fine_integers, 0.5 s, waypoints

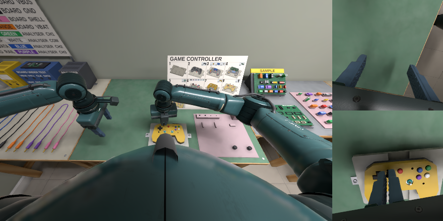R 402 9 62, 0 1 -100, 11 -99 -1, 6. L 349 256 128, 0 0 -100, -100 2 0, 74. Base. Head 0 52. Camera 105 -1 536, 62 0 -78, -1 -100 0
40152,939,6240,-31251,-1783,9,577,34911,25619,12762,-21998,22396,-40,7433,0,0,0,-61,9003

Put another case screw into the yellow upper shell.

40132,970,5338,-31325,-1795,13,617,34904,25605,12781,-21998,22395,-41,7433,7,-3,-2,-65,9001
